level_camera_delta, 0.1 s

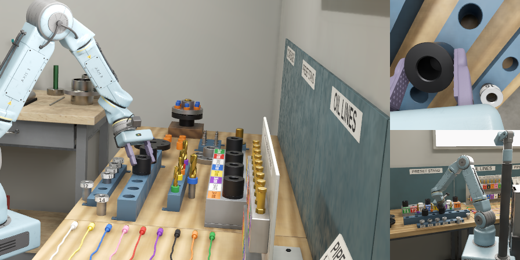R -145 463 1798, 37 82 -44, -76 -1 -65, 54. Base. Camera 563, 1 20 98, 100 -6 0

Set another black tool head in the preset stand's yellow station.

R500462500501500499490 B500500500
